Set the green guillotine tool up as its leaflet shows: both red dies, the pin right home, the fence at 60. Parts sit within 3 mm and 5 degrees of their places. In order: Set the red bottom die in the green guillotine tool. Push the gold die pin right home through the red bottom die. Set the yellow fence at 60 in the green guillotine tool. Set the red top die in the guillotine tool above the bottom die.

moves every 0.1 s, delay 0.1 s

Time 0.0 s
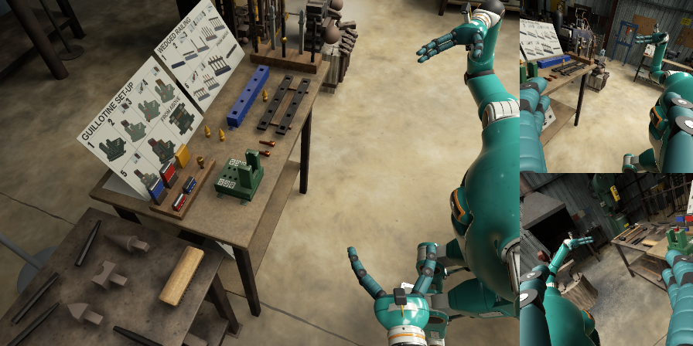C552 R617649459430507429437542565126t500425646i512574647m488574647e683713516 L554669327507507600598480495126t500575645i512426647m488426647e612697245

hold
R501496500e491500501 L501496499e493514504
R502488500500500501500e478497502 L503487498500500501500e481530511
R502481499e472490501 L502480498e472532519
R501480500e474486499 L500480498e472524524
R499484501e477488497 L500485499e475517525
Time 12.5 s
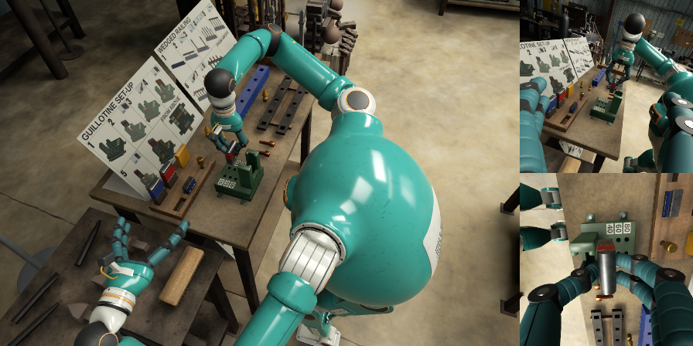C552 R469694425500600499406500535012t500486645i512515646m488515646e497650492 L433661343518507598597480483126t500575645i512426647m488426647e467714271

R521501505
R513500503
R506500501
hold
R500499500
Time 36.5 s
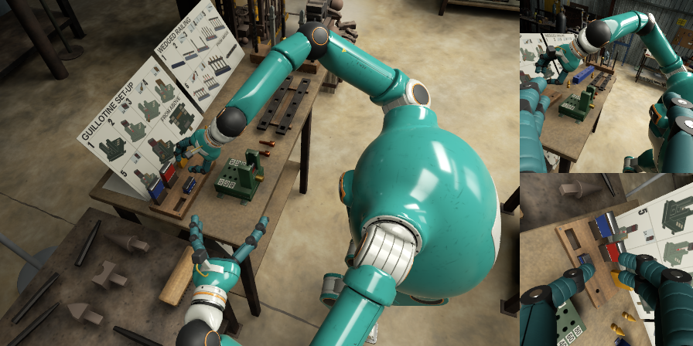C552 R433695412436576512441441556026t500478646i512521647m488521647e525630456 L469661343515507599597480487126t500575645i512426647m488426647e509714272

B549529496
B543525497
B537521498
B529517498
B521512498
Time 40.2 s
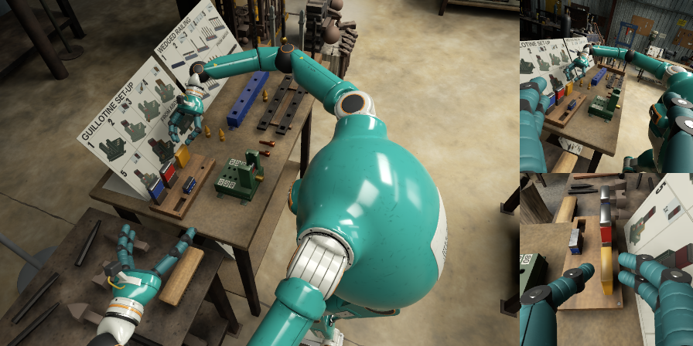C552 R420715455472555422406500534026t500478646i512521647m488521647e512677507 L437660339516507598597480485126t500575645i512426647m488426647e472714267

R499509498
R500512499
R500513498
R500512499
R500510500e501511500
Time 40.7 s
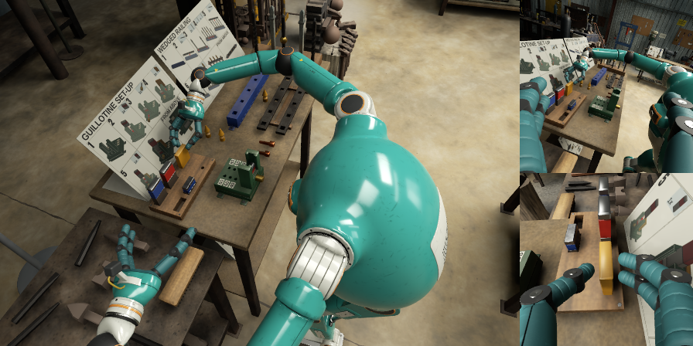C552 R420720454470555422406500535026t500478646i512521647m488521647e512680507 L437660339516507598597480485126t500575645i512426647m488426647e472714267

R500508500
R500505500
R500502500
R500501500
hold
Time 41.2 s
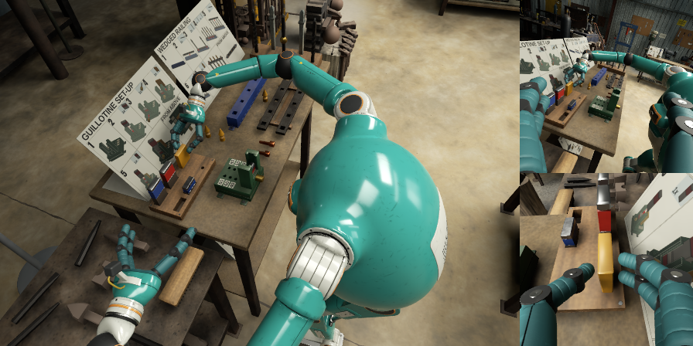C552 R420723454470555422406499535026t500478646i512521647m488521647e512683507 L437660339516507598597480485126t500575645i512426647m488426647e472714267

Rt500504500i500495500m500495500
Rt500505500
Rt500505500i500495500m500494500
Rt500505500i500494500m500494500
Rt500505500i500495500m500494500
Rt500505500i500494500m500494500
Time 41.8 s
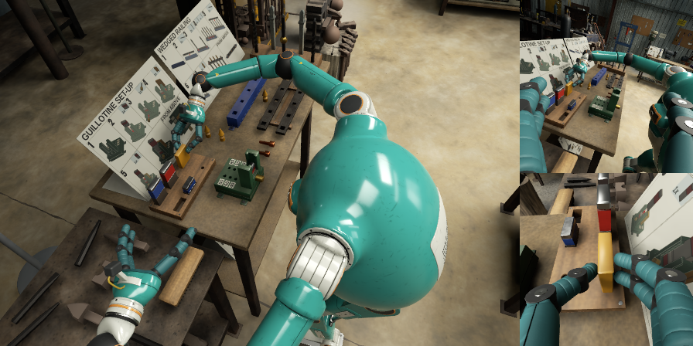C552 R420724454470555422406500535016t500483646i512516647m488515647e512683507 L437660339516507598597480485126t500575645i512426647m488426647e472714267

Rt500506498i500495498m500495498
Rt500518491i500486493m500485493
Rt500530482i500477488m500477487
Rt500532479i500474486m500474486
R500499500t500532480i500474487m500474486
R500496501
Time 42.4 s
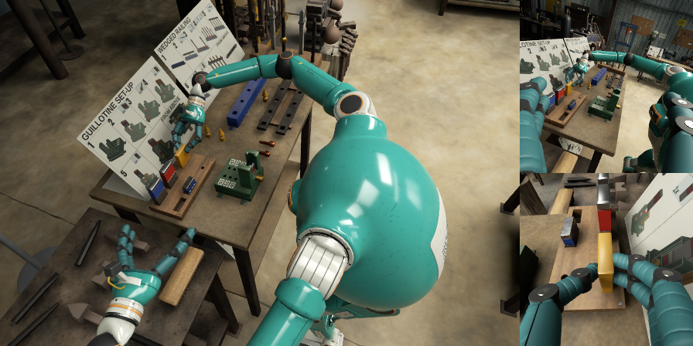C552 R420724454470555422406499535009t500486645i512513646m488513646e512683507 L437661339516507598597480485126t500575645i512426647m488426647e472714267

R500492500t500531481
R500485500
R502480500
R508479498
R515479496
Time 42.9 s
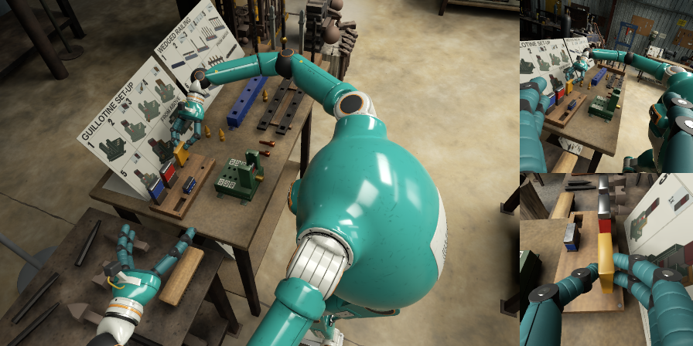C552 R420719454470555422406499535009t500487645i512513646m488513646e512681507 L437660339516507598597480485126t500575645i512426647m488426647e472714267

R523481492499500501500
R531486489498500501500
R537491486e531489515
R540492485498500501500e533488514
R542493485e533489512
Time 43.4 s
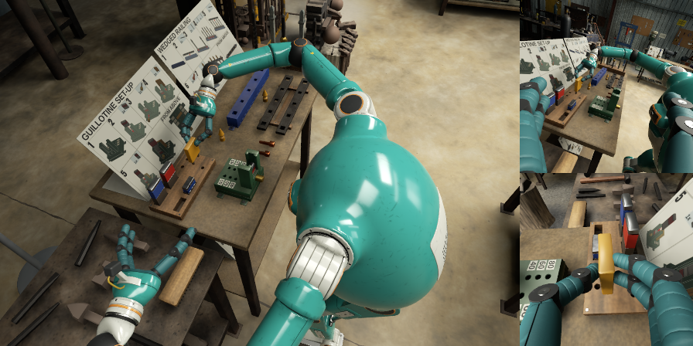C552 R434711449470554421407499536009t500487645i512513646m488513646e524675514 L437661339516507598597480485126t500575645i512426647m488426647e472714267

R541494485498500500500e532492510
R538497486498499500500e530492508
R535501488
R529504490
R523505492
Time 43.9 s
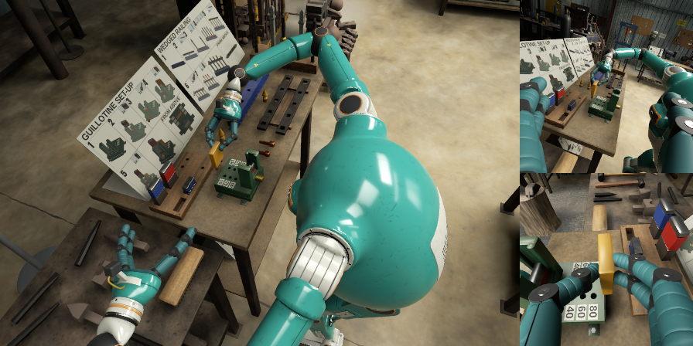C552 R455709441469552420407499536009t500487645i512513646m488513646e541670518 L437660339516507598597480485126t500575645i512426647m488426647e472714267

R516505494
R509503497
R504501499
hold
hold
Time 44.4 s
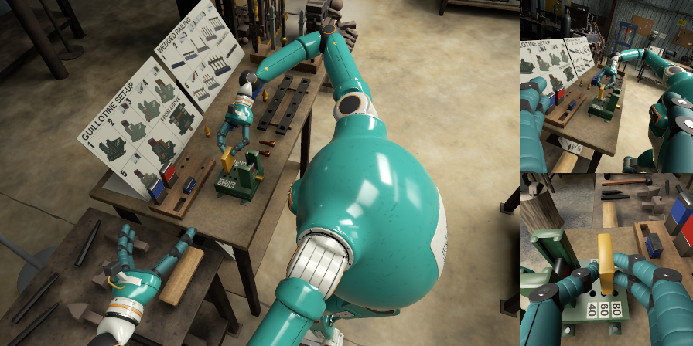C552 R463712438470552420406500535009t500487645i512513646m488513646e546670519 L437660339516507598597480485126t500575645i512426647m488426647e472714267

R501500499499500501500
R501500499499501501500
R502501499
R503502499500501501500
R504504498500501502500
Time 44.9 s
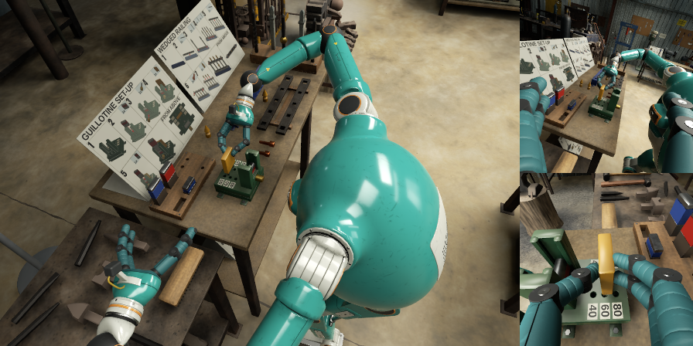C552 R463712438468551420407499536009t500487645i512513646m488513646e547670519 L437660339516507598597480485126t500575645i512426647m488426647e472714267

R503505498499502501500
R502506499
R501506500
R501507500500500501500
R501508500
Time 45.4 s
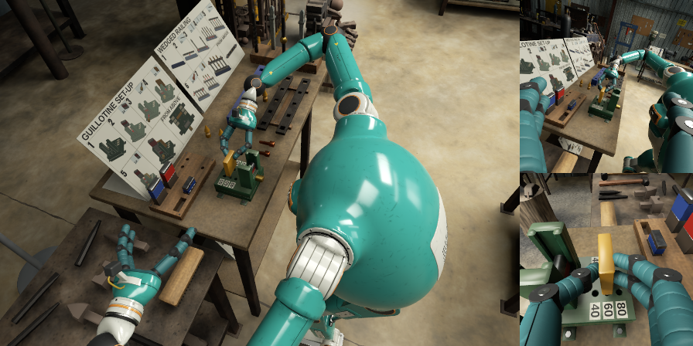C552 R464715437466550420408498538009t500487645i512513646m488513646e548671519 L437660339516507598597480485126t500575645i512426647m488426647e472714267

R500507500
R500506500
R500504500
R500502500
hold
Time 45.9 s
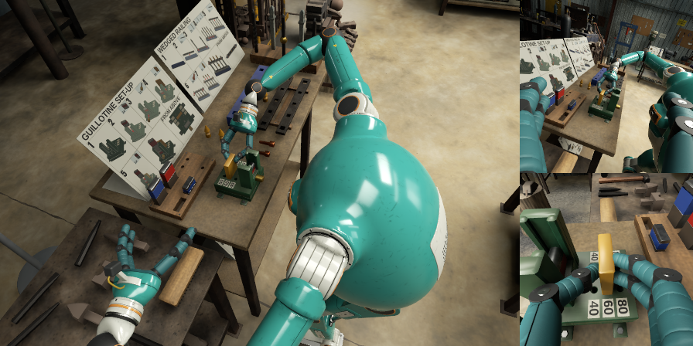C552 R464719437466550420408497538009t500487645i512513646m488513646e548672520 L437661339516507598597480485126t500575645i512426647m488426647e472714267

hold
R500500500t500524487i500479490m500479490
Rt500508497i500493498m500493498
Rt500499500i500501500m500501500
Rt500498500i500502500m500502500
R500500500t500497500i500503500m500503500
R499499500t500497500i500504500m500504500
R500496501t500495500i500505500m500505500
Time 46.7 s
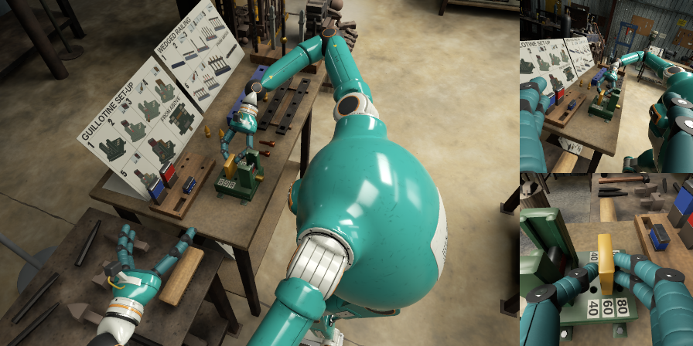C552 R464719437466550420408497538016t500483645i512516647m488516647e548673520 L437661339516507598597480485126t500575645i512426647m488426647e472714267

R500492501
R500485502
R498479502t500497500i500503500m500503500
R490477501500500499500e493491498
R480478499501500499500e484491497
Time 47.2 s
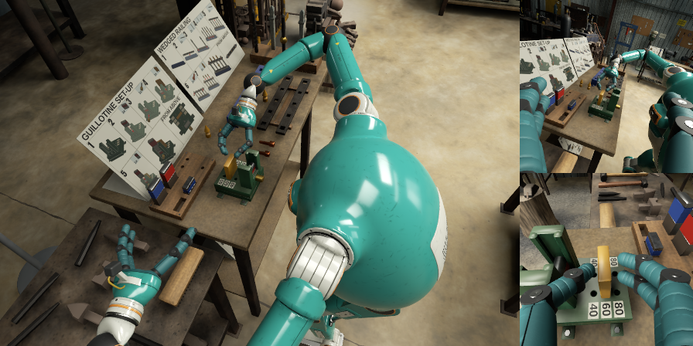C552 R463712438466550420408497538026t500478645i512521647m488521647e549670520 L437660339516507598597480485126t500575645i512426647m488426647e472714267

R468482496501499499500
R459487493501499499500
R452492491502500498500
R449491490502500498500
R448492490502500499500e450500478
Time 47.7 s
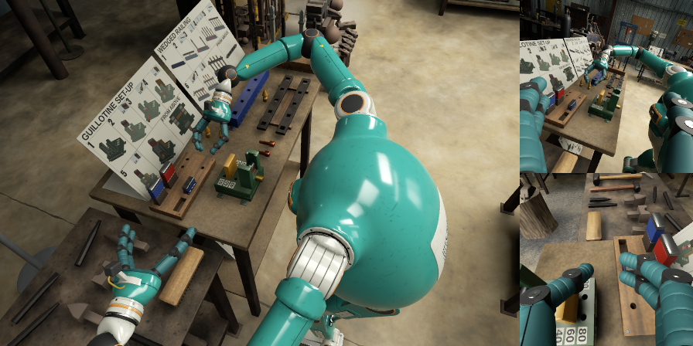C552 R443704435468553421407499537028t500477645i512522647m488522647e531670516 L437661339516507598597480485126t500575645i512426647m488426647e472714267

R448493490502500499500
R450494490502500499500
R455497491501500499500
R464505493501500499500
R475512495
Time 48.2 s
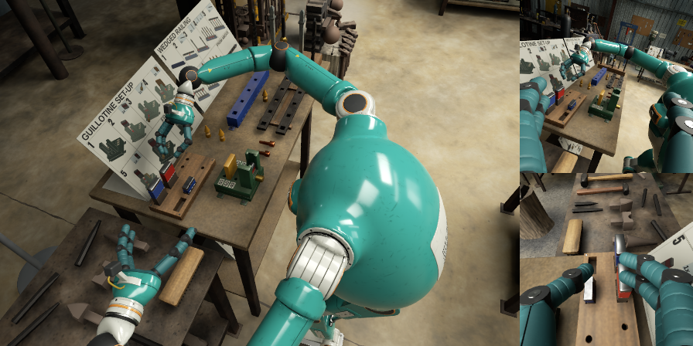C552 R417702430471556422406501535028t500477645i512523647m488522647e506671502 L437661339516507598597480485126t500575645i512426647m488426647e472714267

R486517498
R494519500
R498516500
R499511500501500500500
R500505500
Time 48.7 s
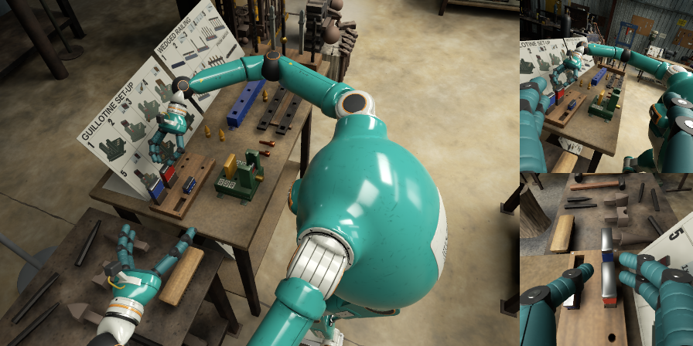C552 R411710429471556423407501536028t500477645i512523647m488522647e500677497 L437660339516507598597480485126t500575645i512426647m488426647e472714267

hold
hold
R500502500
R500504500
R500507500
R500510500e500501500
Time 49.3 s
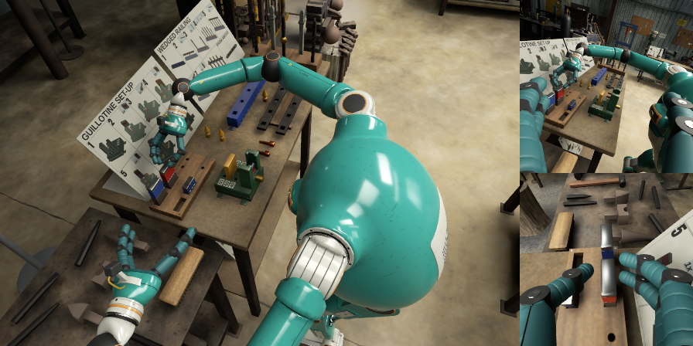C552 R411712429471557423406501535028t500477645i512523647m488522647e499678497 L437660339516507598597480485126t500575645i512426647m488426647e472714267

R499513500500501501500
R499514500
R500513500
R500511500501500500500
R499508500
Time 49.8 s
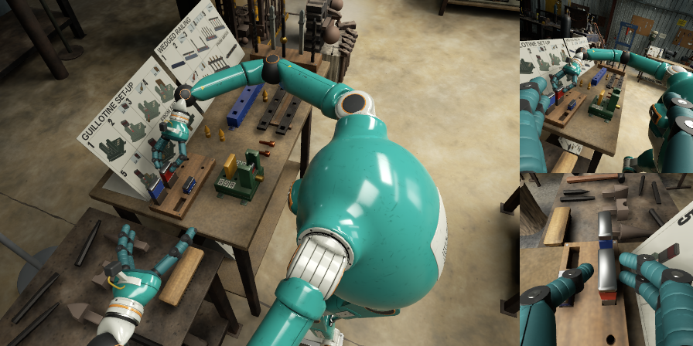C552 R411719429470557423407500536028t500477645i512523647m488522647e500680497 L437660339516507598597480485126t500575645i512426647m488426647e472714267

R500505500
R500503501
hold
R500500500
Rt500504501i500495500m500495500
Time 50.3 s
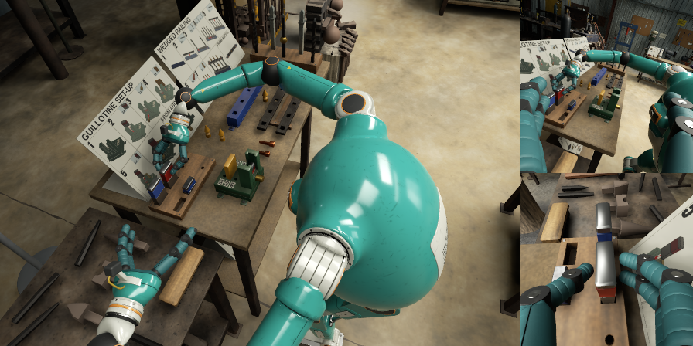C552 R411721429470558424407500536028t500477645i512523647m488522647e499681497 L437660339516507598597480485126t500575645i512426647m488426647e472714267

Ri500494500
Rt500505500i500494500m500495500
Rt500506500i500494500m500495500
Rt500506500i500494500m500495500
Rt500503500i500494500m500495500
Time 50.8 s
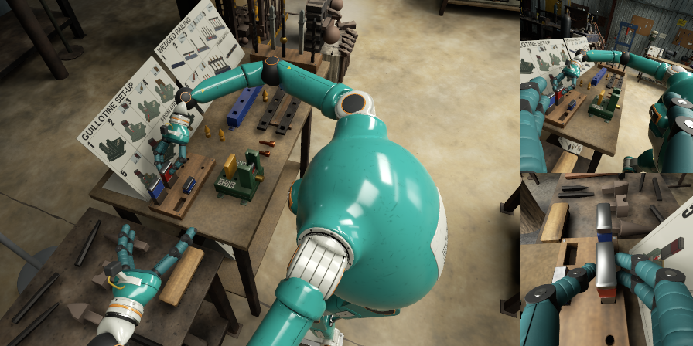C552 R411721429470558424407500536017t500482646i512516647m488517647e499681497 L437660339516507598597480485126t500575645i512426647m488426647e472714267

Rt500507497i500494497m500495498
Rt500520490i500484493m500485494
Rt500531482i500476488m500477489
Rt500534479i500474486m500475487
Rt500533480i500473486m500474487
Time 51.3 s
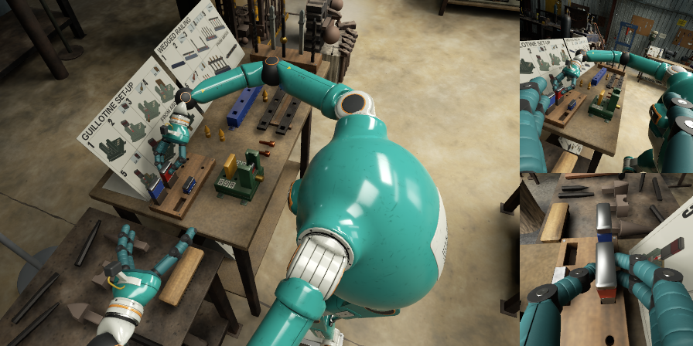C552 R411721429470558424407500536013t500485645i512514647m488515647e499681497 L437661339516507598597480485126t500575645i512426647m488426647e472714267

R500496500
R500492501t500532481
R500484501
R501476500
R505471499
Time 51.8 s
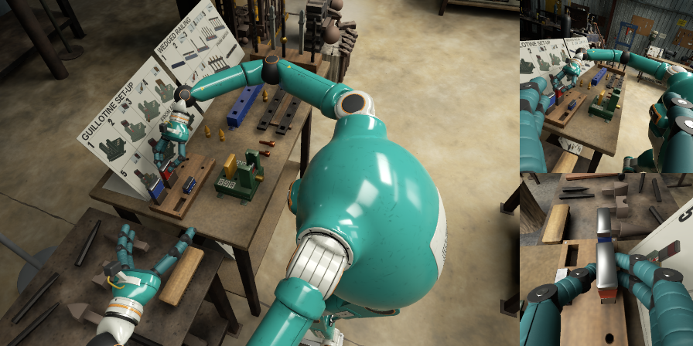C552 R411718429470558424407500536012t500485645i512514647m488514646e499680497 L436660339516507598597480485126t500575645i512426647m488426647e472714267

R511469500
R520468500
R529470500
R539471499e527480520
R544471499e533478521
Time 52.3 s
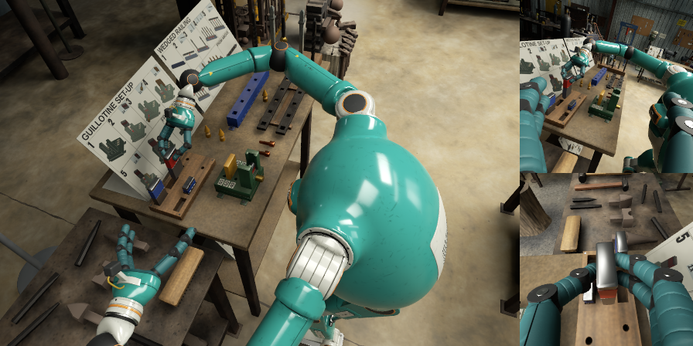C552 R421702429470558424407499536012t500485645i512514647m488514646e506672502 L436660339516507598597480485126t500575645i512426647m488426647e472714267

R547472499e535478519
R546472499e536481517
R546473499e537483515
R546474499e536484513
R546477499e536487510
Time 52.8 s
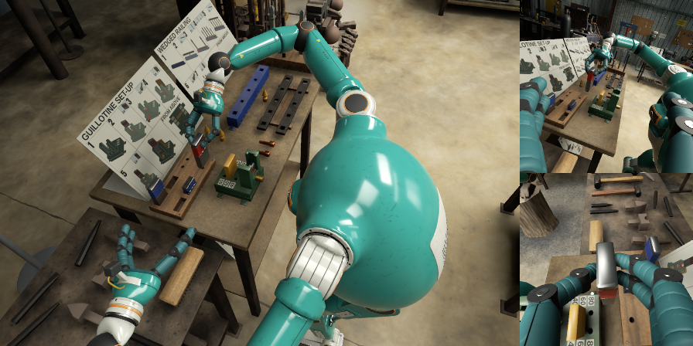C552 R446688428470558424407499536012t500485645i512514647m488514646e525661512 L437660339516507598597480485126t500575645i512426647m488426647e472714267

R545484499e536491509
R543490500e538492508
R542494501
R538499501
R531501500
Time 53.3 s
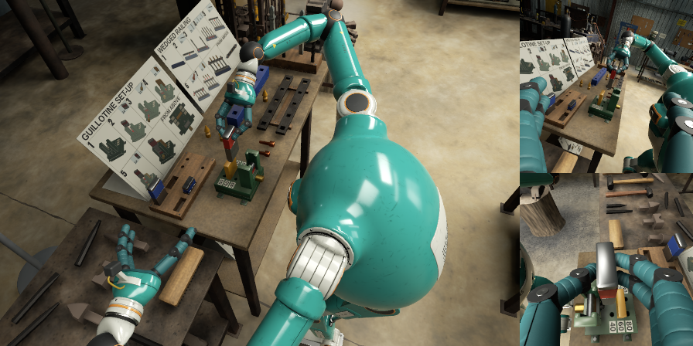C552 R470683428470558424407500536012t500485645i512514647m488514646e546655516 L437660339516507598597480485126t500575645i512426647m488426647e472714267

R522500500
R514499500
R507499501
hold
hold
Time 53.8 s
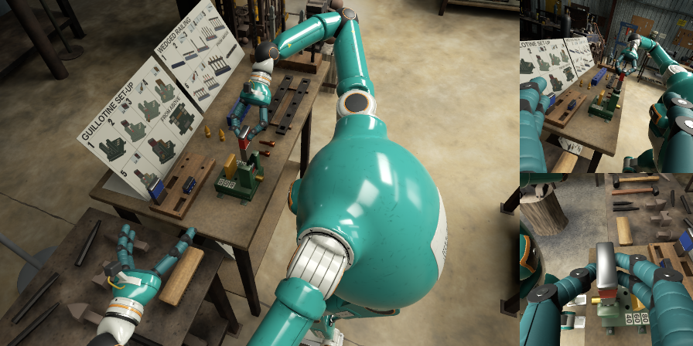C552 R478684427470558424407500536012t500485645i512514647m488514646e556655517 L437660339516507598597480485126t500575645i512426647m488426647e472714267

R500498500500500501500
hold
hold
R500499500
R500500499500501500500
